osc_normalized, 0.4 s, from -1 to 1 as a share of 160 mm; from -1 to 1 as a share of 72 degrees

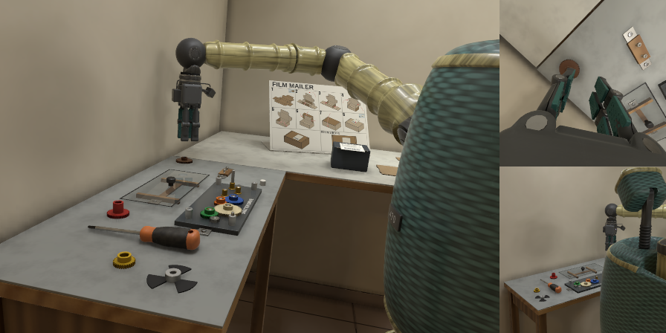R 677 -486 96, -1 1 -100, -46 89 1, 38. Base. Camera 405 589 293, 7 -97 -25, -99 -9 9

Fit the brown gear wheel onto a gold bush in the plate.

[0.086, -0.133, -0.144, 0.000, 0.000, 0.000, 0.32, 0.000, 0.000, 0.000]
